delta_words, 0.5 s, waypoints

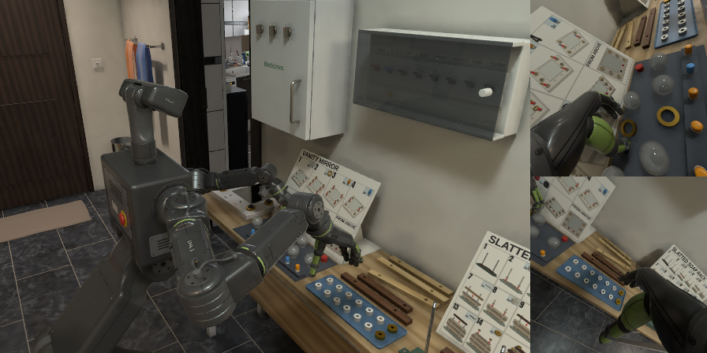R 165 624 923, -1 100 0, 84 1 55, 96, tips 15 -12 123, 21 106 124, 4 106 125, -13 107 122, -28 104 102. L 101 786 1398, 0 100 0, -95 0 30, 42, tips 15 -18 124, 24 -75 125, 6 -75 125, -10 -40 66, -22 -39 60. Base. Camera 831, 0 38 92, 100 0 0

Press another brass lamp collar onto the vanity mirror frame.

R right 0 tipaway 0t500500500 L down 26 tipaway 0 close 1t499501500i500500500r500500500l500500500 B500500500
